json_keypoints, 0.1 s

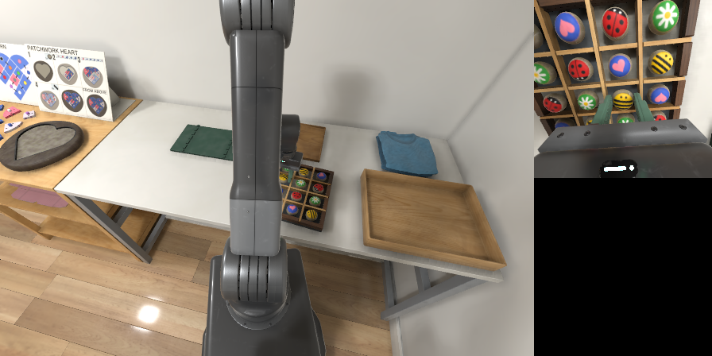R 443 -120 861, 0 0 -100, 41 91 0, 38. Base. Camera -92 -8 1512, 63 -6 -77, -10 -100 0
{"arm": {"points": [443.5, -119.9, 981.1, 431.5, -146.6, 861.1, 455.5, -93.4, 861.0]}, "base": [0.0, 0.0, 0.000]}

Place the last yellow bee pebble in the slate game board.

{"arm": {"points": [443.7, -120.0, 981.3, 428.6, -153.5, 861.3, 458.8, -86.7, 861.2]}, "base": [-0.1, -0.1, 0.000]}
